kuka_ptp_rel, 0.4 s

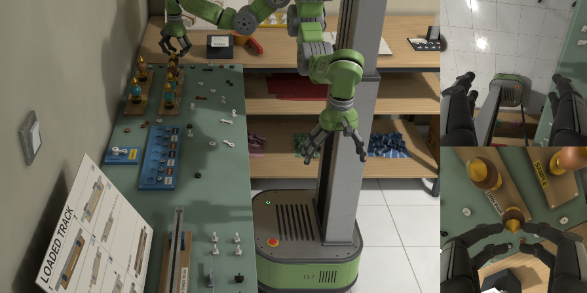R joints 17 19 14 77 125 141 137, 539 -334 97, 1 0 -100, 88 -48 1, 27, tips 19 -22 131, 18 21 131, -18 16 129, -18 -16 129. L joints 94 -30 88 58 110 159 -160, 54 565 210, 0 0 -100, 100 7 0, 126, tips 18 74 147, 18 -74 147, -18 -74 147, -18 74 147. Torso joints 753. Base. Camera 348 1728 1016, 0 -83 -56, -100 0 -1

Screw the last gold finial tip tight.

R: GRIP(29.1)
R: SET_thumb({thumb_x 0.0, thumb_y 1.2, thumb_z -0.1})
R: SET_index({index_x 0.0, index_y -1.7, index_z 0.0})
R: SET_middle({middle_x 0.0, middle_y 1.1, middle_z 0.3})
R: SET_ring({ring_x 0.0, ring_y -1.0, ring_z 0.5})
